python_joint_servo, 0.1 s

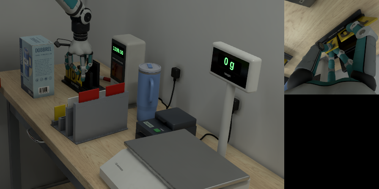R joints -24 56 76 4 46 18, 657 275 91, 2 6 -100, 100 5 2, 2, tips 0 -8 146, 67 -22 147, 6 8 145, -6 8 144, -67 -22 147. Torso joints 846. Camera -186 -1474 791, 52 77 -38, 84 -53 6
arm.servo_j([-0.413, 0.971, 1.318, 0.064, 0.808, 0.319])
arm.gripper.move(0.002)
arm.move_thumb(0.000, -0.008, 0.146)
arm.move_index(0.067, -0.022, 0.147)
arm.move_middle(0.006, 0.008, 0.145)
arm.move_ring(-0.006, 0.008, 0.144)
arm.move_little(-0.067, -0.022, 0.147)
torso.move(0.846)

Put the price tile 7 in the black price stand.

arm.servo_j([-0.432, 0.997, 1.288, 0.011, 0.824, 0.373])
arm.gripper.move(0.000)
arm.move_thumb(0.000, 0.008, 0.135)
arm.move_index(0.067, -0.021, 0.147)
arm.move_middle(-0.002, -0.002, 0.138)
arm.move_ring(0.002, -0.002, 0.137)
arm.move_little(-0.067, -0.021, 0.147)
